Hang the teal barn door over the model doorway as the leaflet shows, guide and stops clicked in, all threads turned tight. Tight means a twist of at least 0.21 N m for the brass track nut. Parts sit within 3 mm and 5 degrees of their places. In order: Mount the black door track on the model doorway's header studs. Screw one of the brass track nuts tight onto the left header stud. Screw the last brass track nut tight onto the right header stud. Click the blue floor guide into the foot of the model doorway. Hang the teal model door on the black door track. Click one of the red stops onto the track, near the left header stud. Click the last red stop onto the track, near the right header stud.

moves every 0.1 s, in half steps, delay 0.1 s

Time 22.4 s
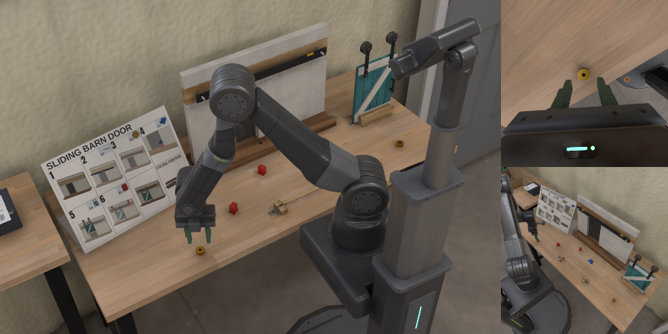C543 R448847546500600500600500500044e482703529

R500542500501500502500
R502538499
R502532499
R502526499
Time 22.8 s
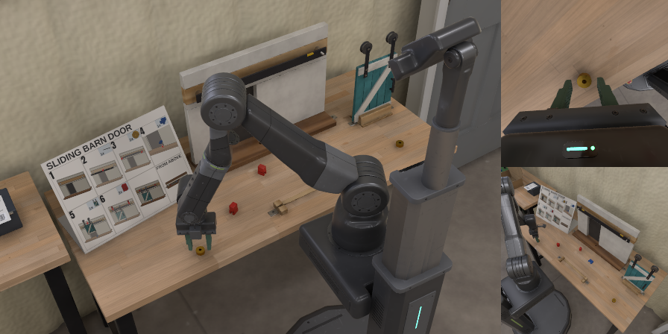C543 R448855546500600500600500500044e476710529

R502514501
hold
R500498500
R500498500500500500476
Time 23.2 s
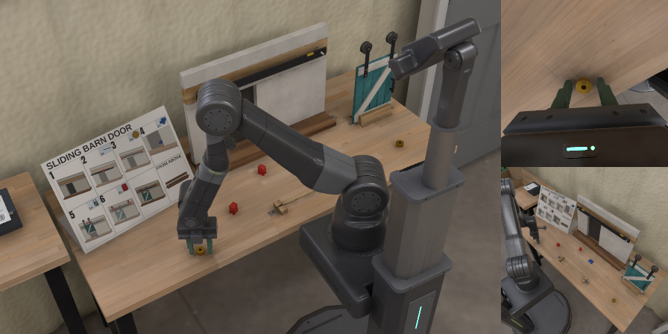C543 R448859546500600500600500500044e474713530

hold
R502498499
hold
hold
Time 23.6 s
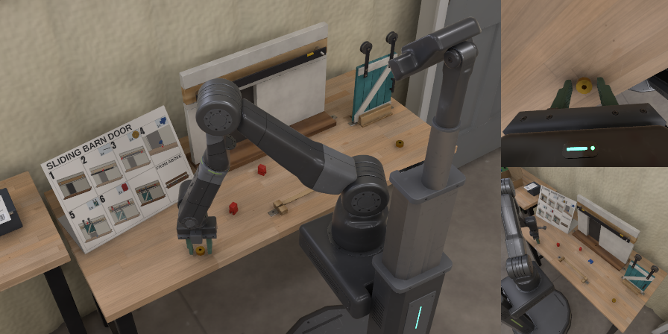C543 R448859546500600500600500500038e474713529

hold
hold
hold
R502472506499500504500
R502444516498500509500
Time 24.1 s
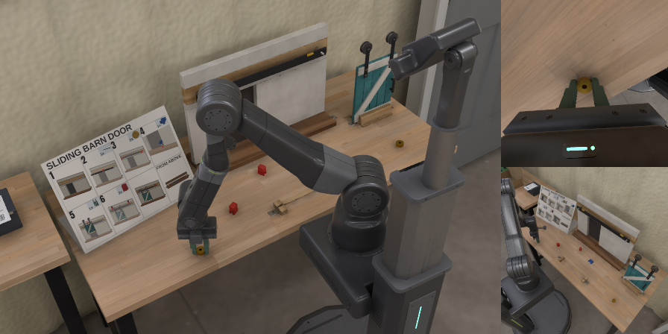C543 R448858546500600500600500500026e474713529

R505432542498502523500
R507430566499502537500
R510424584507502544500
R507420591516502545500
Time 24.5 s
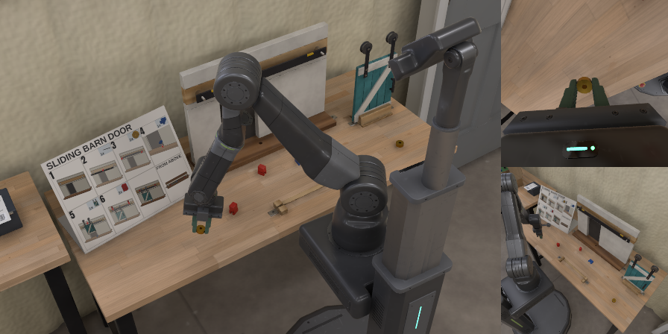C543 R448843557478598500598522499026e485700537

R508420595522504546500
R511420596524504543500
R514418600529504542500
R514418602535506540500
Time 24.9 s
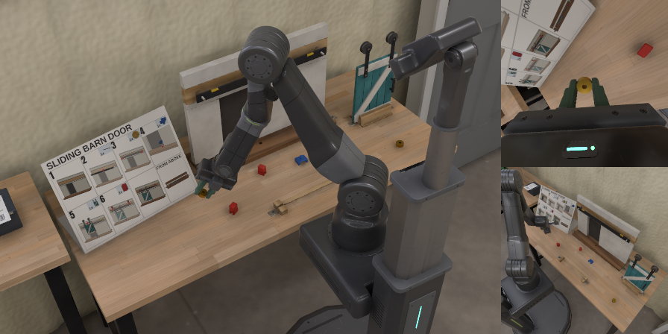C543 R450825578447583516585553503026e500690545

R514416602543508536500
R514414602550510533500
R516414601555514529500
R517416599558518524500
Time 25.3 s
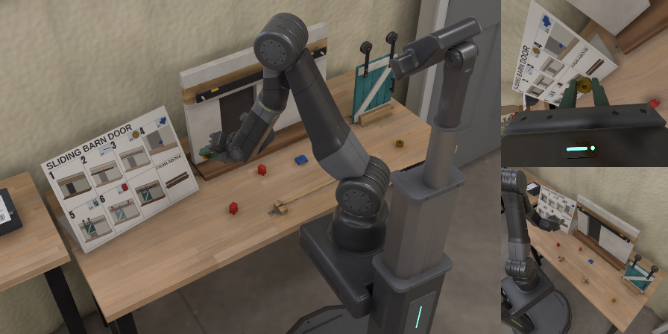C543 R453806601430556544568570520026e510685550

R517418597560524515500
R514424593561528511500
R504442586557528506500
R491460577552528501500
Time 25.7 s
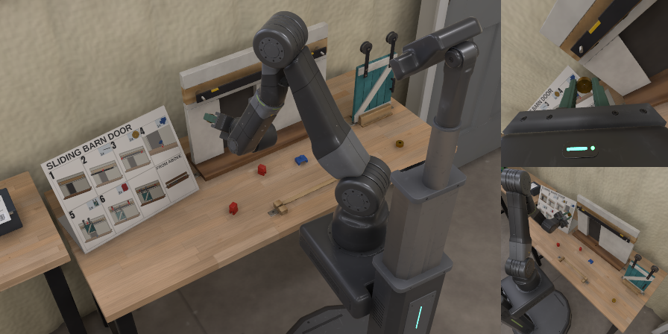C543 R456789622436521574566564539026e509686555

R486478557539522498500
R486492535527516499500
R492496517515508500500
hold
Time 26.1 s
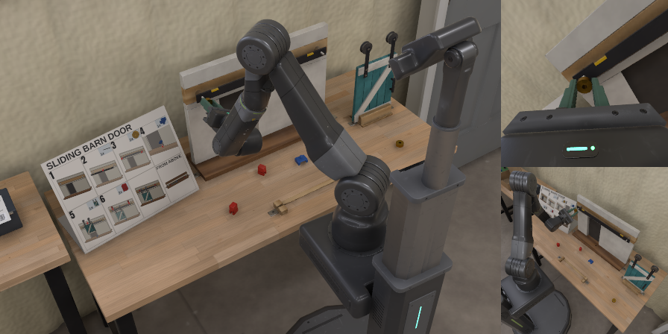C543 R454785633448501586573552544026e500694560

R502498499500500500500
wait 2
R500498500
R498498501
R497500505
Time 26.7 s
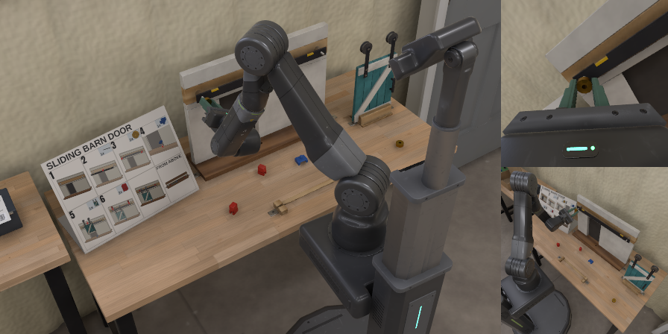C543 R453785634448500586574552544026e499695561

R498500507
R498498507
R496498507
R498498507
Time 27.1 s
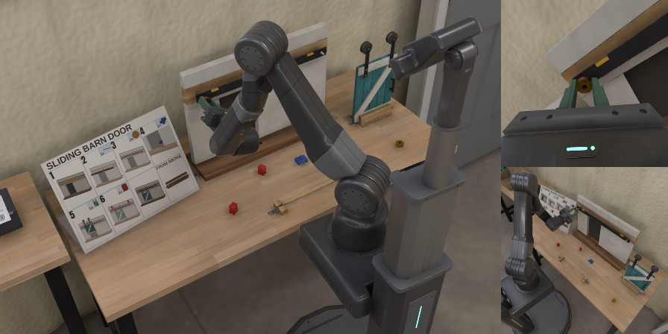C543 R452785635449500586573552544026e499695561

R498498507
R498498507
R498498507
R496500509
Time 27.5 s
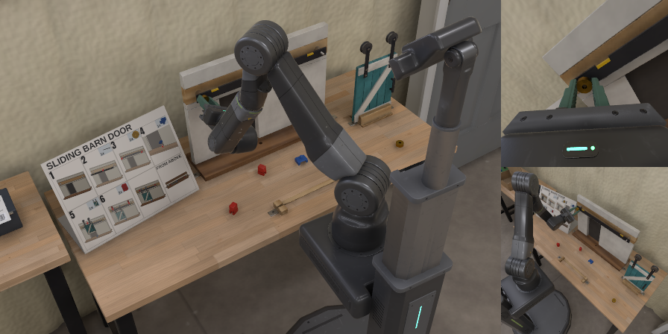C543 R451785637449500586574552544026e499696562

R495500512
R501500502
hold
hold
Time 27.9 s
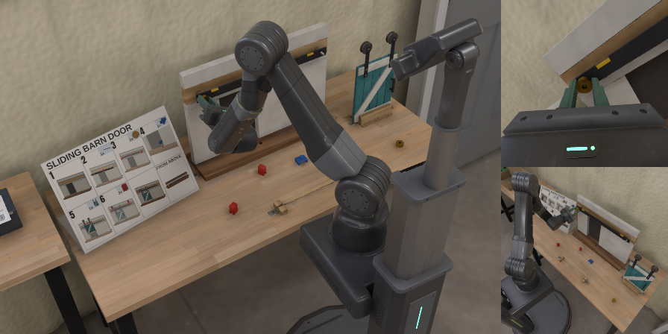C543 R451785637449500586573552544026e498696562

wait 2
R501500502
R501500502499500502500
R501500502480500534500
R501500502455500574500
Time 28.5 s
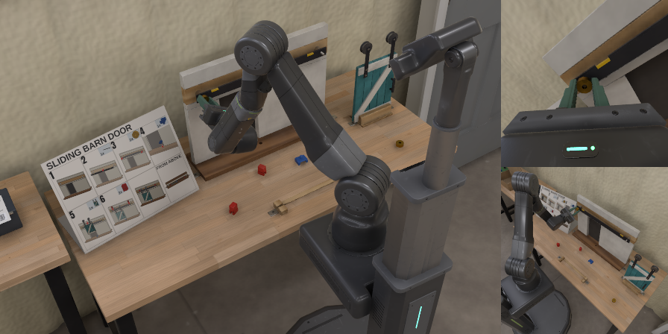C543 R451785637449500586571556543026e498696562

R501500502444500595500
R501500502441500600500
R501500502439500600500
R501500502439500600500
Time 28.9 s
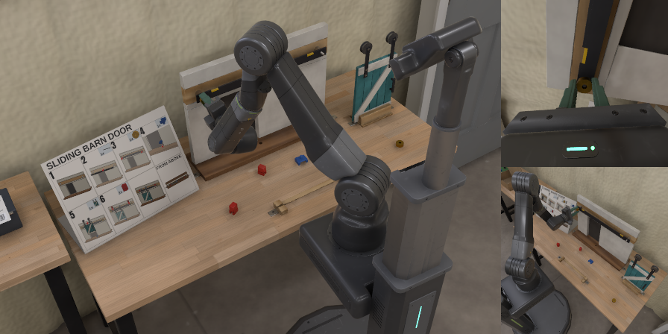C543 R451785637449500586513599508026e498696562

R501500502439500600500
R501500502439500600500
R501500502439500600500
R501500502439500600500
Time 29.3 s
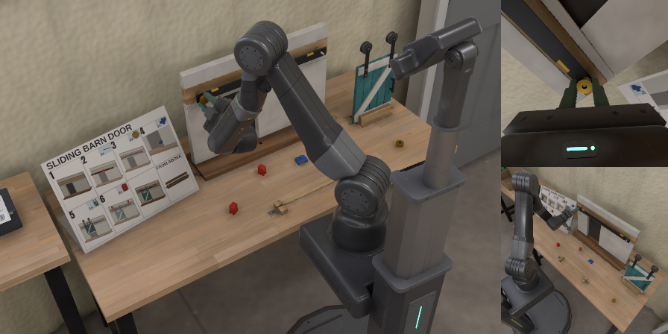C543 R451785637449500586442574466026e498696562

R501500502439500600500
R501500502439500600500
R501500502439500600500
R501500502439500600500
